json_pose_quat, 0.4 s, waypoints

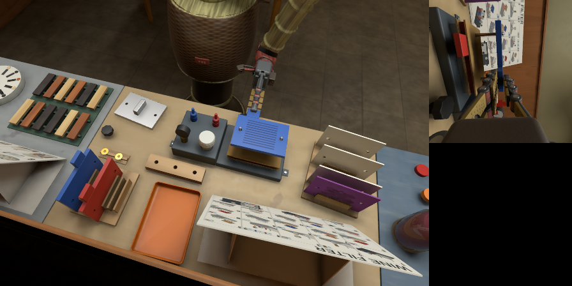R 456 243 122, 100 -3 0, 0 0 100, 11. Base. Camera 983 227 785, -49 -10 -87, -23 97 2
{"arm": {"position": [0.456, 0.243, 0.122], "rotation": [0.505, 0.507, 0.493, 0.494], "gripper": 0.011}, "base": [0.000, 0.000, 0.000]}

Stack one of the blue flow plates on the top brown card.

{"arm": {"position": [0.456, 0.244, 0.083], "gripper": 0.000}}
